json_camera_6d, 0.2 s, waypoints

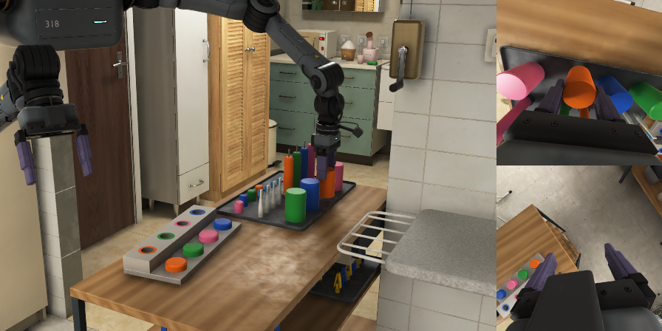R -341 14 1065, 24 97 -10, -80 14 -58, 94. L 232 21 1755, -1 96 29, -48 25 -84, 57. Camera 619, 1 -96 -29
{"right": {"position": [-0.341, 0.014, 1.065], "rotation": [0.551, -0.219, -0.805, -0.800, 0.137, -0.584], "gripper": 0.094}, "left": {"position": [0.232, 0.021, 1.755], "rotation": [0.879, 0.144, -0.455, -0.477, 0.249, -0.843], "gripper": 0.057}}

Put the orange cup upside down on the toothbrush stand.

{"right": {"position": [-0.341, 0.014, 1.066], "rotation": [0.551, -0.219, -0.806, -0.800, 0.137, -0.584], "gripper": 0.094}, "left": {"position": [0.233, -0.024, 1.742], "rotation": [0.884, 0.141, -0.446, -0.468, 0.252, -0.847], "gripper": 0.054}}
